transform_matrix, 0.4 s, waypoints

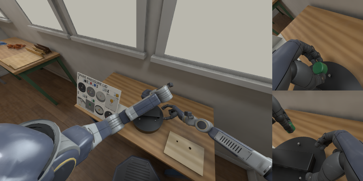R 459 -104 970, -6 77 -64, 100 8 0, 64, tips 15 7 124, 24 86 126, 7 86 125, -10 40 66, -21 39 59. L 523 13 1010, 11 -9 -99, -61 -79 0, 24, tips 15 -28 124, 23 -67 125, 6 -67 125, -11 -42 56, -22 -42 51. Base. Camera 111 16 1556, 65 15 -74, 23 -97 0
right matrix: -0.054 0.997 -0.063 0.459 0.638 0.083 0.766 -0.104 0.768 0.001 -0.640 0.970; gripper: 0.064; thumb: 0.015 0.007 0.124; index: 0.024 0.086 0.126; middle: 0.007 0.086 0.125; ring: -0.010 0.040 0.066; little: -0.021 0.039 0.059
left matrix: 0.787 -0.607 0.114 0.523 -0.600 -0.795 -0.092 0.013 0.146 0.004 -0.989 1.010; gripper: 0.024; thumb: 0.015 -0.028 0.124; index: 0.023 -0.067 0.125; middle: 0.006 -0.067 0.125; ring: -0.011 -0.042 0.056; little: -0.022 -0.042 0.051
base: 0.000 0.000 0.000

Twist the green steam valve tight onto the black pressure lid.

right matrix: -0.054 0.997 -0.064 0.459 0.638 0.083 0.766 -0.104 0.768 0.001 -0.640 0.970; middle: 0.006 0.086 0.125; little: -0.022 0.039 0.059
left matrix: 0.955 -0.296 -0.003 0.521 -0.296 -0.955 -0.001 0.012 -0.002 0.002 -1.000 0.982; gripper: 0.009; thumb: 0.016 -0.038 0.122; index: 0.023 -0.062 0.124; middle: 0.006 -0.063 0.124; ring: -0.011 -0.043 0.055
